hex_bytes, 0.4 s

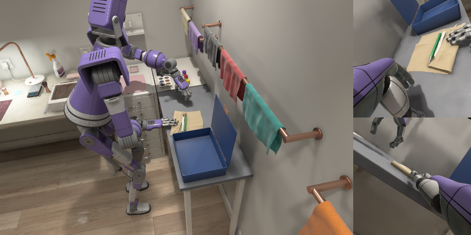R -143 1083 1131, 48 87 11, 86 -49 14, 30, tips 56 104 74, 26 143 96, 4 154 102, -17 145 97. L -26 978 1340, 0 100 0, -70 0 71, 59, tips 15 -9 124, 21 -84 125, 4 -84 125, -12 -84 122. Base. Camera 1757, -4 65 76, 100 6 0

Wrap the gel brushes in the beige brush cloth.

82875F79F8147D5807B12800800800800800800800800800800800800800800800800800800616800800800800800800800800800800800800800800800
